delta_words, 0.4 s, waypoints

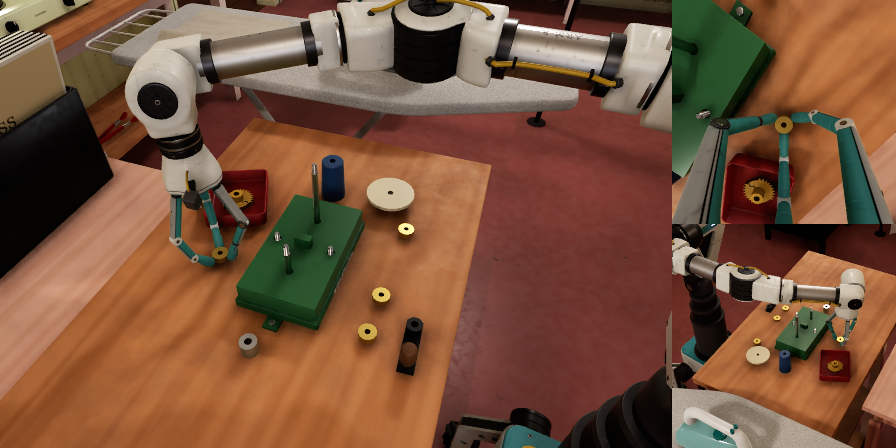R -199 584 525, 8 99 -7, -97 10 24, 25, tips 0 -18 200, 17 9 200, -16 9 200. Camera 598, -1 70 71, 100 1 0

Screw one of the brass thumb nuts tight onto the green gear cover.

R right 2 up 16 tipaway 0 close 18t500515494i481489492m519489492
